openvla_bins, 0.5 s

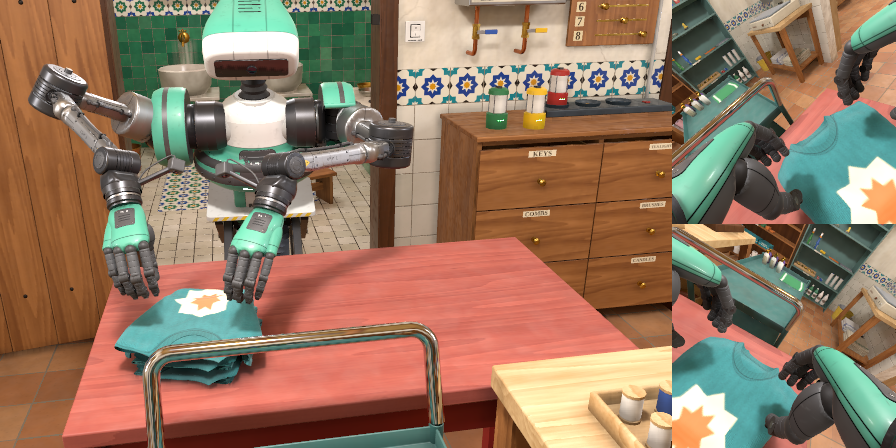R -317 100 1140, 20 91 35, 16 32 -93, 47, tips 15 16 124, 21 78 126, 4 77 126, -13 79 122, -28 80 110. L -164 107 1134, -18 91 37, 22 -33 92, 46, tips 15 -17 124, 21 -77 125, 4 -78 125, -12 -79 122, -27 -80 109. Base. Camera 644, -1 -93 -36

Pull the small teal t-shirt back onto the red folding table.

142 159 117 128 124 121 123 128 128 128 128 128 128 128 128 128 128 128 128 128 128 128 112 157 120 129 131 134 122 128 128 128 128 128 128 128 128 128 128 128 128 128 128 128 128 128 128
